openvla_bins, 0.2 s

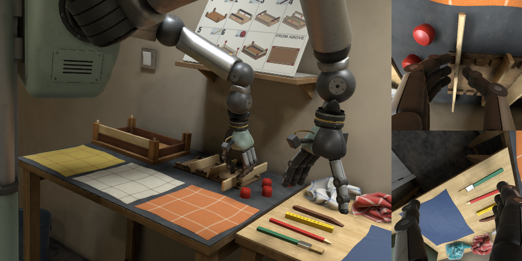R 261 132 881, -9 97 24, -47 -25 84, 126, tips 0 -75 145, 23 74 147, 0 74 147, -23 74 147. L 134 129 1307, 2 93 37, -80 -21 56, 17, tips 0 19 145, 23 -17 146, 0 -17 146, -23 -17 147. Base. Camera 480, 9 -97 -24

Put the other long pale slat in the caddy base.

128 128 128 128 128 128 255 128 128 128 128 128 128 128 128 128 128 128 128 128 131 129 128 128 128 34 128 128 128 128 128 128 128 128 128 128 128 128 128 128 128
